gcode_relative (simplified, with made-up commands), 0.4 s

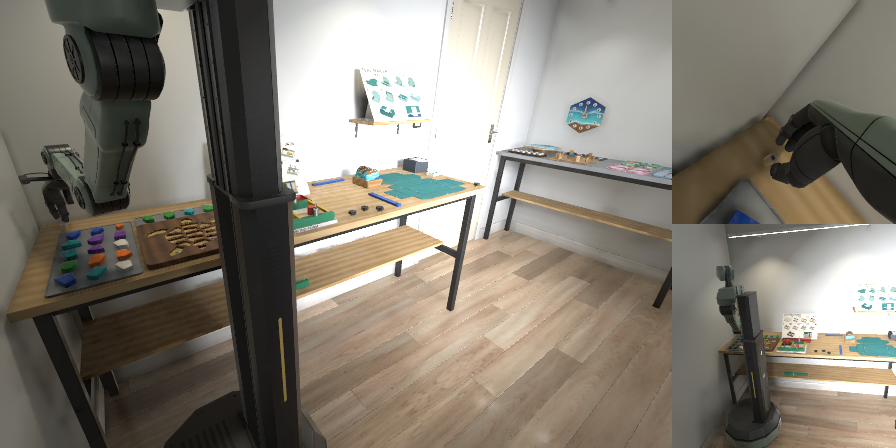R 306 -728 57, 1 -4 -100, 29 -96 5, 31, tips 19 31 149, 31 81 150, 8 81 150, -14 49 79. Base. Camera 127 692 488, -54 -75 -39, -81 58 1

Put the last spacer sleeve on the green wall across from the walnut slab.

G91 G1 X3.5 Y0.9 Z-25.4 A0.0 B0.0 C0.0 S18.4
M100 (thumb) 0.8 7.0 -1.0
M100 (index) 0.0 -6.6 0.2
M100 (middle) 0.0 -6.3 0.0
